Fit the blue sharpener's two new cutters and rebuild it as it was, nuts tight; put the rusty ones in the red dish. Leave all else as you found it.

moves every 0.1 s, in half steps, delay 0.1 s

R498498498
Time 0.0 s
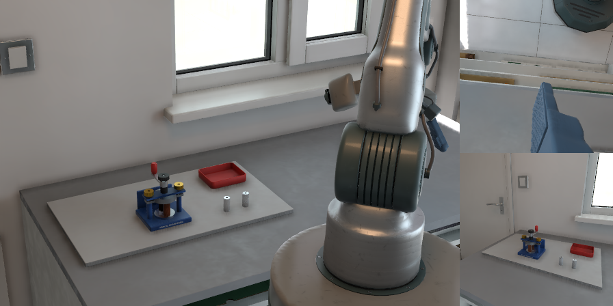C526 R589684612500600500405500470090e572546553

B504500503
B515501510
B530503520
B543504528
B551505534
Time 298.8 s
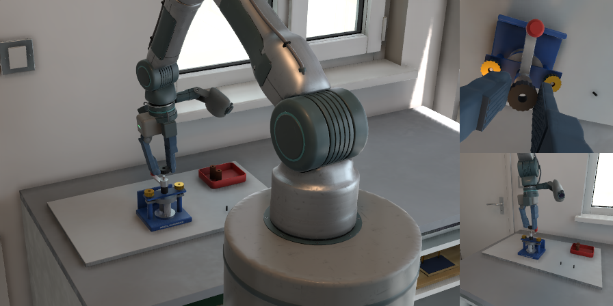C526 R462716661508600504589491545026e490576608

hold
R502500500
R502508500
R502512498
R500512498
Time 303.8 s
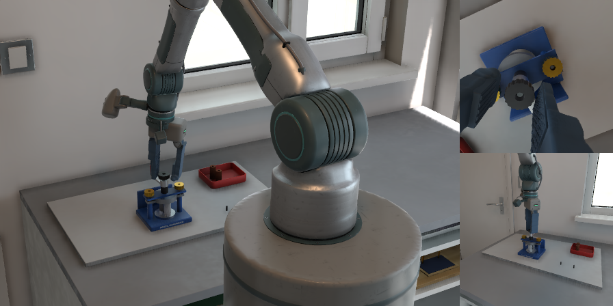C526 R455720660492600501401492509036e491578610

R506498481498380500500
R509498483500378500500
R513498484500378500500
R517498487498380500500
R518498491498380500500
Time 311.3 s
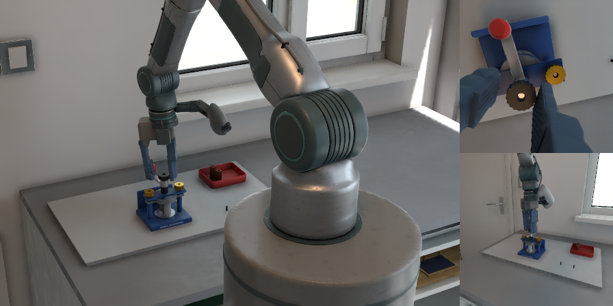C526 R463720659509600500600491500036e489580610

R500498498500502500481
R498498498500508500500
R500498492500550500500
R496498487500594500500
R495498485500616500500
R492498486500620500500
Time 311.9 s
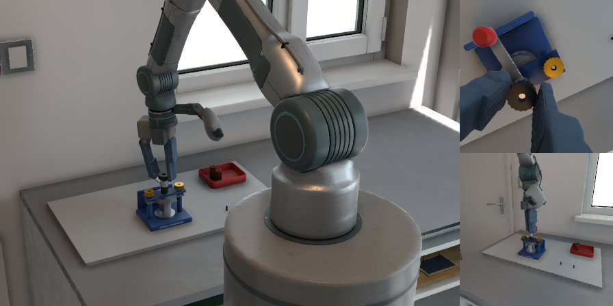C526 R462720658509600497593491465026e489580610

R490498488500620502500
R487498491500620502500
R487498493500620502500
R486498497502620502500
R485498501502620502500
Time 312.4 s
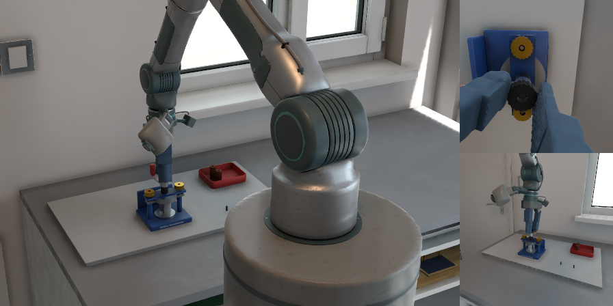C526 R459720656502600491511491401026e490580611

R487498504502620502500
R488498508502620500500
R490498510502620500500
R494498511502620500500
R497498514502620500500
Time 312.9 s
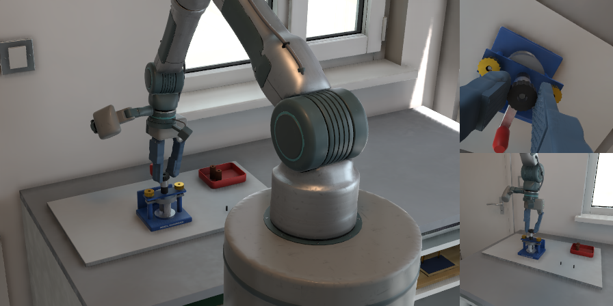C526 R456720657493600494416491447026e491579611

R499498514502620500500
R504498513502618500500
R506498511502616500500
R510498510502616500500
R513498509502616500500
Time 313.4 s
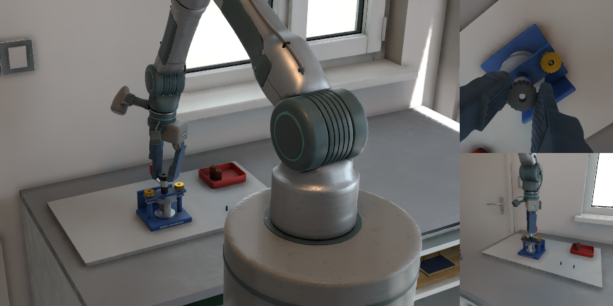C526 R456720661492600504414491551026e491578610

R513498507500614500500
R516498503500614500500
R516498501500616500500
R517498497500618500500
R516498493500618500510
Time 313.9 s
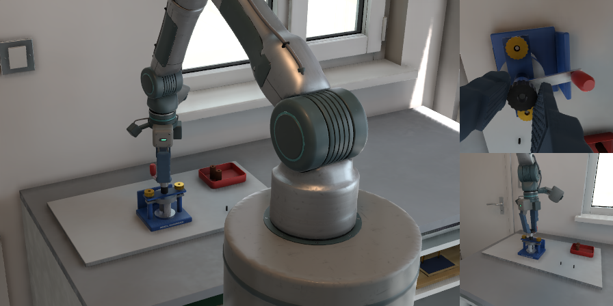C526 R459720663500600509502491600026e490578609

R511498494500584498500
R507498497500536498500
R498498502500472500500
R491496506500418500500
R489496506500388500500
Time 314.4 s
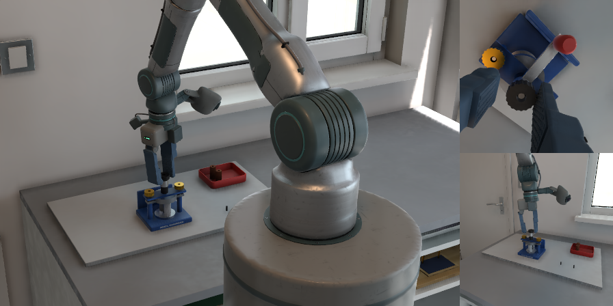C526 R461720663504600508550491586036e490579609

R485498501500384500500
R487498495500384500500
R485498493500384500500
R488496489500386502500
R490498488500386502500
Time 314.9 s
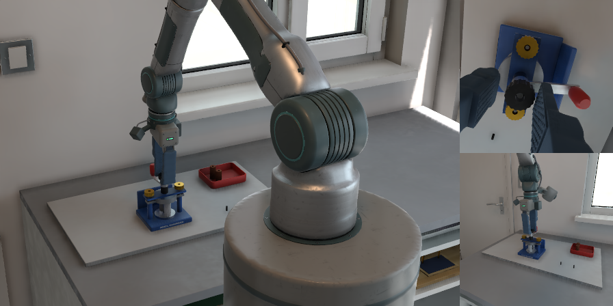C526 R457720663496600508451492587036e490579610

R493496484500384502500
R495498483500382500500
R498498481500380500500
R502498480500380502500
R506496481498380502500
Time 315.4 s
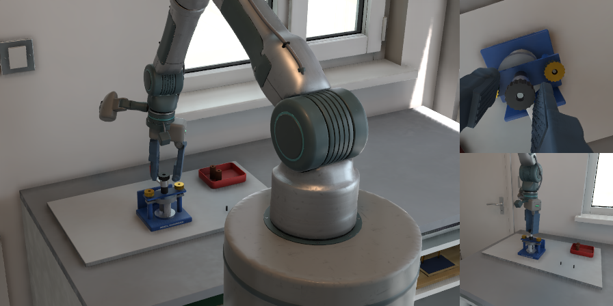C526 R455720659492600500400492498036e491579610

R509496483498380500500
R513498486500378500500
R517500487500378500500
R518498491498380498500
R519498496498380498500
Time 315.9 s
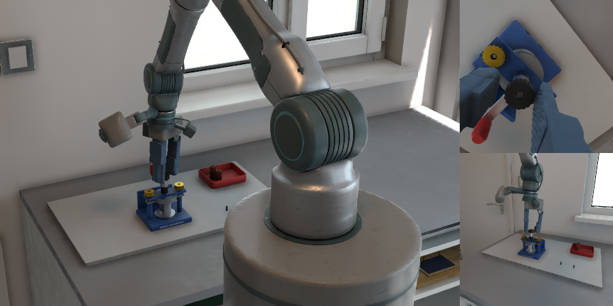C526 R457720655496600492458491410036e491579611

R518498500500380500500
R518498501500380500500
R517496507500380498500
R514496511500380498500
R510498512500380498500
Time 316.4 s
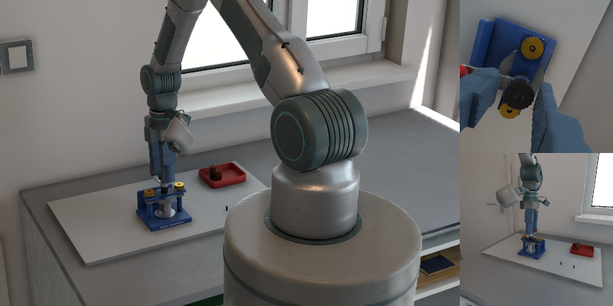C526 R461720656505600493562491422036e490580610

R506498513500380498500
R504498513500402498500
R503496507502450500500
R502496500502486500500
hold
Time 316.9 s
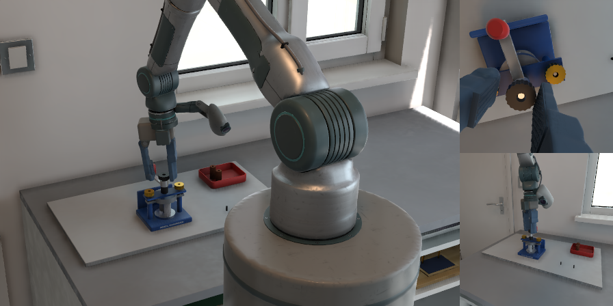C526 R463720659509600500600491500036e489580610

R500498498
R500498498500502500480
R500498498
R499498496500524500500
R498498489500568500500
